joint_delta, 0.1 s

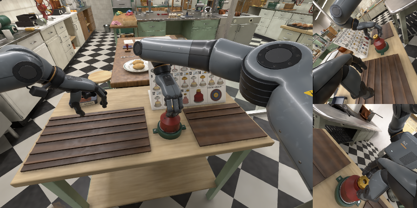R joints 108 22 -96 57 136 -115 -152, 552 -29 132, -2 2 -100, -89 -45 1, 44, tips 17 16 123, 26 77 125, 6 77 125, -15 77 121. L joints 65 109 -54 131 115 -49 -7, 490 252 171, 1 -1 -100, -70 71 -2, 58, tips 17 -9 124, 27 -84 125, 6 -84 125, -13 -40 66. Torso joints 579. Base. Head 3 40. Camera 135 6 494, 77 4 -64, 6 -100 0

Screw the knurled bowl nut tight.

R506496495516475498459501t500499500i500500500r500500500 L500500500500500501499499t500500500i500499500m500500500r500500500 B500500500 E499500
